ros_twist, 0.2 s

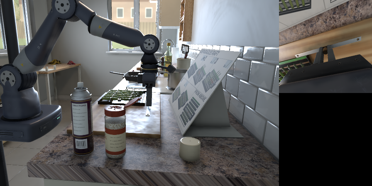R 617 -25 58, 1 -1 -100, 1 -100 1, 15. Base. Camera 653 -812 285, -9 97 -23, 100 10 1

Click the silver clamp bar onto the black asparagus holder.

twist: {linear: {x: -0.081, y: 0.120, z: 0.102}, angular: {x: 0.00, y: 0.00, z: 0.00}}
gripper: {position: 0.009}
cmd_vel: {linear: {x: 0.000, y: 0.000}, angular: {z: 0.00}}
